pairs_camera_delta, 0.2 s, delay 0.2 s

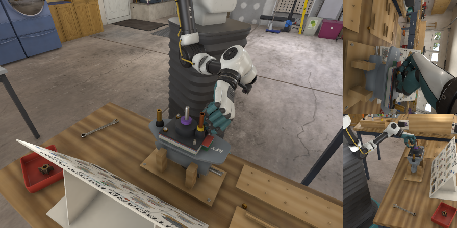R 90 39 547, -70 66 29, 24 59 -77, 0, tips 17 35 106, 18 58 107, 6 43 68, -10 40 61, -21 40 55. Base. Camera 562, 1 -79 -61

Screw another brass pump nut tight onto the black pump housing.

position x=+0 y=+2 z=+0 rotation rx=+0.0 ry=+2.0 rz=+1.9 grip=+5 thumb thumb_x=+0 thumb_y=-4 thumb_z=+1 index index_x=+0 index_y=+3 index_z=+0 middle middle_x=+0 middle_y=+0 middle_z=+1 ring ring_x=+0 ring_y=+1 ring_z=+1 little little_x=+0 little_y=+0 little_z=+1 | base forward=+0 left=+0 turn_left=+0.0
